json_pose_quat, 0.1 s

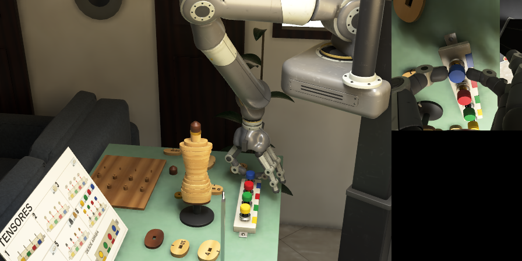R 297 64 55, -1 0 -100, -98 -21 1, 29, tips 0 -27 158, 30 95 176, 0 26 160, -30 95 177. Base. Camera -520 1336 981, 56 -69 -45, -78 -63 -1
{"arm": {"position": [0.297, 0.064, 0.055], "rotation": [0.001, 0.778, -0.629, -0.003], "gripper": 0.029, "thumb": [0.000, -0.027, 0.158], "index": [0.030, 0.095, 0.176], "middle": [0.000, 0.026, 0.160], "ring": [-0.030, 0.095, 0.177]}, "base": [0.000, 0.000, 0.000]}

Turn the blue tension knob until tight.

{"arm": {"position": [0.297, 0.065, 0.055], "rotation": [-0.002, 0.894, -0.448, -0.001], "gripper": 0.028, "thumb": [0.000, -0.026, 0.158], "index": [0.030, 0.096, 0.176], "middle": [0.000, 0.025, 0.160]}}
